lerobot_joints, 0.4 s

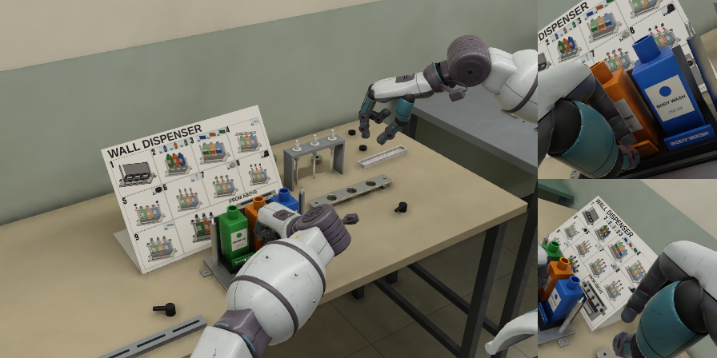R joints 120 42 -68 101 79 -58 14, 821 -33 1083, 19 20 -96, 66 69 28, 5, tips 21 40 153, 24 76 155, 9 54 93. L joints 94 52 -66 116 16 -79 80, 825 231 860, 40 5 -92, -88 -28 -39, 0, tips 21 -49 153, 25 -67 155, 9 -55 79. Torso joints 318. Base. Camera -122 672 1671, 77 -36 -52, -43 -90 -2
{"right_j1.pos": 120.5, "right_j2.pos": 42.0, "right_j3.pos": -67.5, "right_j4.pos": 100.9, "right_j5.pos": 79.4, "right_j6.pos": -57.9, "right_j7.pos": 13.7, "right_grip.pos": 4, "right_thumb_x.pos": 21.4, "right_thumb_y.pos": 40.0, "right_thumb_z.pos": 152.9, "right_index_x.pos": 23.6, "right_index_y.pos": 76.2, "right_index_z.pos": 154.6, "right_middle_x.pos": 8.5, "right_middle_y.pos": 54.5, "right_middle_z.pos": 93.0, "left_j1.pos": 93.9, "left_j2.pos": 52.1, "left_j3.pos": -66.1, "left_j4.pos": 116.1, "left_j5.pos": 15.5, "left_j6.pos": -78.7, "left_j7.pos": 79.7, "left_grip.pos": 0, "left_thumb_x.pos": 21.3, "left_thumb_y.pos": -48.7, "left_thumb_z.pos": 152.9, "left_index_x.pos": 24.7, "left_index_y.pos": -67.3, "left_index_z.pos": 154.6, "left_middle_x.pos": 8.9, "left_middle_y.pos": -55.4, "left_middle_z.pos": 78.8, "t1.pos": 317.8, "forward.pos": 0.0, "left.pos": 0.0, "turn_left.pos": 0.0}

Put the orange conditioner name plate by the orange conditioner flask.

{"right_j1.pos": 120.5, "right_j2.pos": 42.1, "right_j3.pos": -67.5, "right_j4.pos": 100.9, "right_j5.pos": 79.4, "right_j6.pos": -57.9, "right_j7.pos": 13.6, "right_grip.pos": 4, "right_thumb_x.pos": 21.4, "right_thumb_y.pos": 40.1, "right_thumb_z.pos": 152.9, "right_index_x.pos": 23.3, "right_index_y.pos": 76.3, "right_index_z.pos": 155.5, "right_middle_x.pos": 8.5, "right_middle_y.pos": 54.5, "right_middle_z.pos": 92.5, "left_j1.pos": 94.0, "left_j2.pos": 51.7, "left_j3.pos": -66.0, "left_j4.pos": 115.5, "left_j5.pos": 16.7, "left_j6.pos": -79.0, "left_j7.pos": 78.9, "left_grip.pos": 0, "left_thumb_x.pos": 23.2, "left_thumb_y.pos": -61.1, "left_thumb_z.pos": 148.9, "left_index_x.pos": 26.8, "left_index_y.pos": -54.5, "left_index_z.pos": 149.9, "left_middle_x.pos": 8.9, "left_middle_y.pos": -55.4, "left_middle_z.pos": 78.8, "t1.pos": 317.8, "forward.pos": -0.1, "left.pos": 0.0, "turn_left.pos": 0.0}
